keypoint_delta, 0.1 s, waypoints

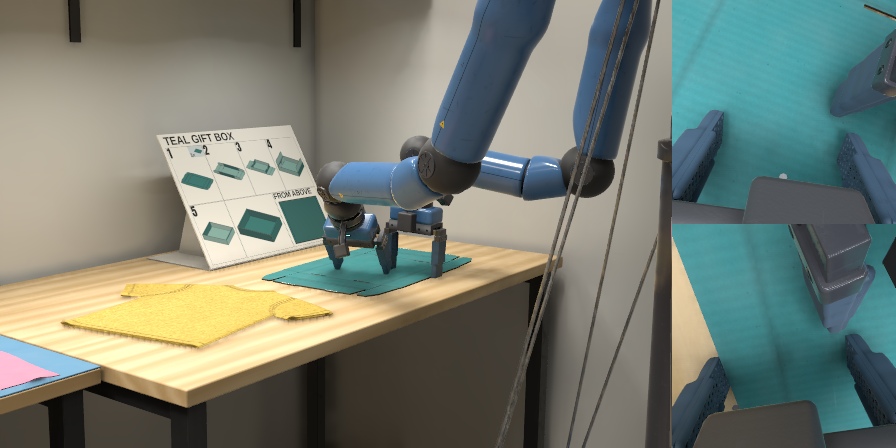R 155 400 1862, -3 100 2, -82 -4 57, 94. L 54 393 1866, 23 80 56, 92 0 -39, 93. Base. Camera 414, 0 17 99, 100 0 0

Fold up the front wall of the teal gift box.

R497496504494503504494497504 L505514499505503491498505497 B500500500
